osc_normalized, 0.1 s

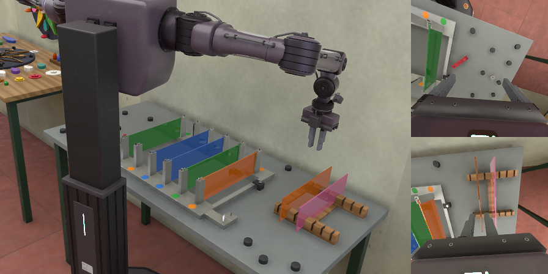R 349 -546 244, 0 0 -100, -26 -97 0, 22. L 384 356 267, 0 0 -100, 3 100 0, 110. Base. Camera -997 -835 891, 80 42 -44, 48 -87 6

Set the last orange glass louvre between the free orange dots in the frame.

[0.002, -0.001, -0.080, 0.000, 0.000, 0.000, 0.60, 0.000, 0.000, 0.000, 0.000, 0.000, 0.000, -1.00, 0.000, 0.000, 0.000]
